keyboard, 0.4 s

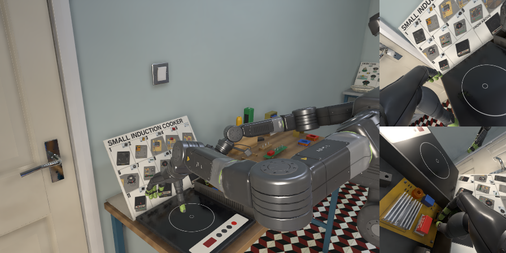R 68 586 1025, -18 97 17, -73 -1 -69, 0, tips 15 36 124, 16 56 125, 7 44 74, -10 40 66, -21 39 59. L -71 493 750, 0 100 0, 70 0 -71, 96, tips 15 12 123, 21 -106 124, 4 -106 125, -13 -107 122, -28 -104 102. Base. Camera 627, -1 32 95, 100 2 0

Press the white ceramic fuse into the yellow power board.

R> d2 r26 index 1 0 0
